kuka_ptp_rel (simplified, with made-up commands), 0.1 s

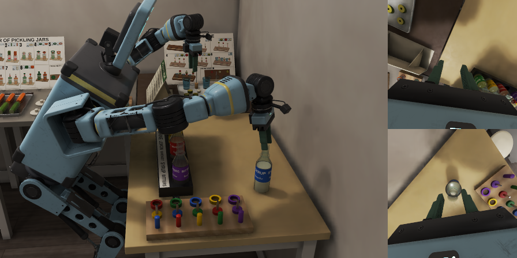R joints 141 22 -97 50 -87 93 -130, 707 -254 193, 18 -9 -98, -39 -92 1, 42. L joints 149 62 -83 105 111 -114 69, 449 340 260, 0 -1 -100, 34 -94 1, 42. Torso joints 296. Base. Camera 466 -1449 861, -1 89 -46, 100 1 1

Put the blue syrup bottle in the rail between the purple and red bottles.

R: PTP_REL {A1 -0.61, A2 0.49, A3 -0.09, A4 1.12, A5 -0.27, A6 -0.67, A7 0.67}
